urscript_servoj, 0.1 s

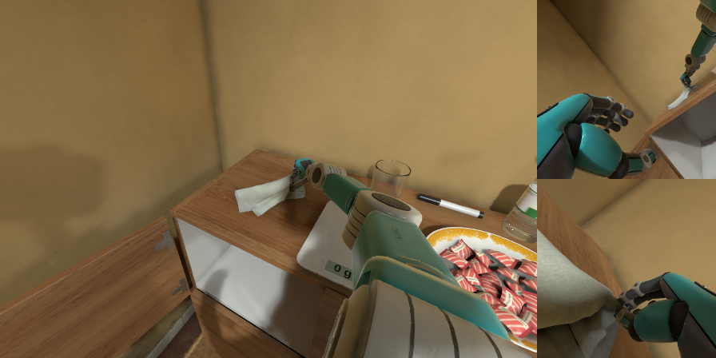R joints 10 70 3 41 91 -10 -21, 308 -607 823, 38 -37 -85, 63 -57 53, 0, tips 8 32 79, 14 38 82, 2 40 82, -8 34 81, -18 36 72. L joints 52 55 -77 117 7 19 58, 290 -9 860, 8 -82 -56, -27 52 -81, 34, tips 10 -9 82, 14 -53 83, 2 -53 83, -8 -54 80, -18 -55 72. Torso joints 270. Head -60 33. Camera 98 -79 1179, 42 -73 -55, -87 -50 0
servoj([0.1810, 1.2167, 0.0475, 0.7235, 1.5956, -0.1787, -0.3734]) # right
rq_move(255) # right
set_thumb([0.008, 0.032, 0.079]) # right
set_index([0.014, 0.038, 0.082]) # right
set_middle([0.002, 0.040, 0.082]) # right
set_ring([-0.008, 0.034, 0.081]) # right
set_little([-0.018, 0.036, 0.072]) # right
servoj([0.9104, 0.9651, -1.3497, 2.0497, 0.1233, 0.3360, 1.0095]) # left
rq_move(117) # left
set_thumb([0.010, -0.009, 0.082]) # left
set_index([0.014, -0.053, 0.083]) # left
set_middle([0.002, -0.053, 0.083]) # left
set_ring([-0.008, -0.054, 0.080]) # left
set_little([-0.018, -0.055, 0.072]) # left
set_torso([0.270])
set_head([-1.0465, 0.5762])

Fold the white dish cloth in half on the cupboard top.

servoj([0.1920, 1.2066, 0.0582, 0.7147, 1.6099, -0.1859, -0.4148]) # right
set_thumb([0.012, 0.041, 0.074]) # right
set_index([0.013, 0.030, 0.079]) # right
set_middle([0.003, 0.036, 0.081]) # right
set_ring([-0.008, 0.035, 0.081]) # right
rq_move(116) # left
set_ring([-0.008, -0.053, 0.080]) # left
